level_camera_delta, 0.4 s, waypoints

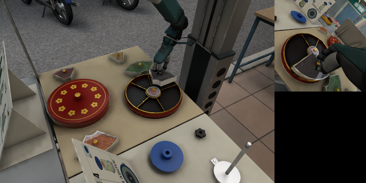R 118 607 747, 3 100 -1, -75 2 -66, 7, tips 15 32 124, 24 53 125, 7 54 125. Base. Camera 701, 0 70 71, 100 -1 0

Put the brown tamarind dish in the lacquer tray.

R498505497500500499493t501512497i498494498m499492496
